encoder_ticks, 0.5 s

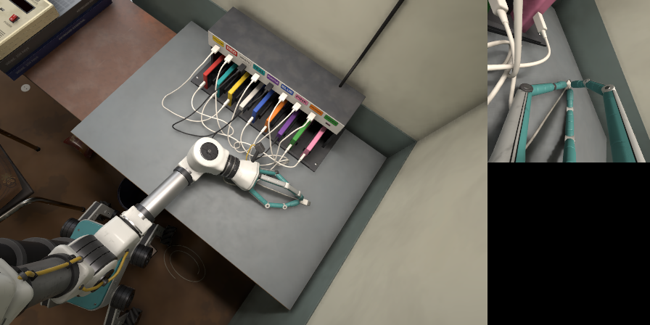R joints 4 -1 20 75 -76 -67 155, 411 -616 15, 2 -94 -33, -86 -18 48, 10, tips 0 -12 199, 10 6 200, -8 8 200. Torso joints 465. Base. Camera 180 -464 841, 32 3 -95, 33 -94 8
2093,2037,2275,2903,1180,1284,3807,10,0,-12,199,10,6,200,-8,8,200,465,0,0,2048

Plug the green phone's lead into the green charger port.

2093,2039,2275,2898,1180,1287,3813,0,0,-8,199,4,3,200,-5,2,200,465,0,0,2048
